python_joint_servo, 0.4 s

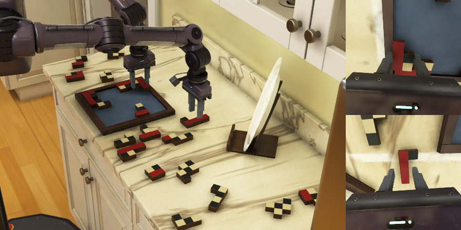R joints 86 -3 -130 19 -70 36 102, 662 -160 55, -1 0 -100, -30 95 0, 39. L joints 101 16 -128 85 -56 14 -98, 520 98 43, 0 0 -100, -98 -22 0, 46. Torso joints 851. Base. Camera 171 -1671 1096, 22 80 -55, 97 -26 0
right.servo_j([1.493, -0.057, -2.275, 0.326, -1.221, 0.624, 1.788])
right.gripper.move(0.039)
left.servo_j([1.767, 0.283, -2.231, 1.481, -0.978, 0.236, -1.717])
left.gripper.move(0.046)
torso.move(0.851)
base.move(0.000, 0.000, 0.000)

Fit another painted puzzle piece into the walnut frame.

right.servo_j([1.494, -0.056, -2.274, 0.326, -1.222, 0.623, 1.787])
left.servo_j([1.743, 0.285, -2.228, 1.470, -0.972, 0.216, -1.711])
left.gripper.move(0.036)
